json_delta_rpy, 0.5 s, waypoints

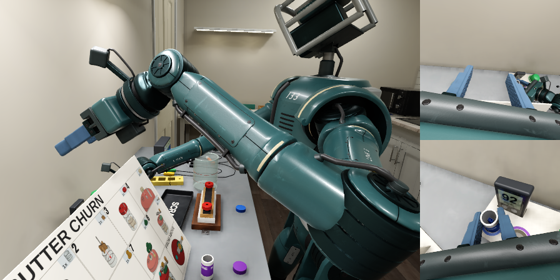R 662 149 53, 59 56 -58, 69 -73 0, 28. L 536 357 359, 82 -7 -57, -9 -100 -1, 61. Base. Camera 273 768 499, 8 -96 -28, -99 -10 4

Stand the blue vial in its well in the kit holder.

{"right": {"position": {"x": -0.1, "y": 0.1, "z": -6.5}, "grip": 0.20}, "base": {"forward": 0.1, "left": -0.1, "turn_left": 0.0}}
